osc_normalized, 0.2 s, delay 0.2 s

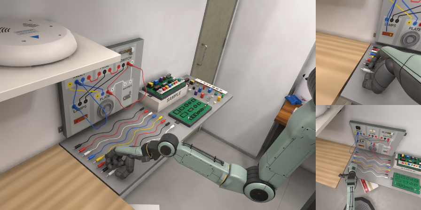R 345 510 5, -19 46 -87, 81 57 13, 8, tips 22 37 129, 24 77 130, 8 52 89, -14 48 79. Base. Camera -302 610 790, 78 -29 -55, -26 -96 13

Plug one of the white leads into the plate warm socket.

[-0.034, -0.021, -0.008, -0.038, 0.058, 0.000, 0.85, 0.000, 0.000, 0.000, 0.000, 0.000, 0.000, 0.000, 0.000, 0.000, 0.000, 0.000, 0.000, 0.000, 0.000, 0.000]
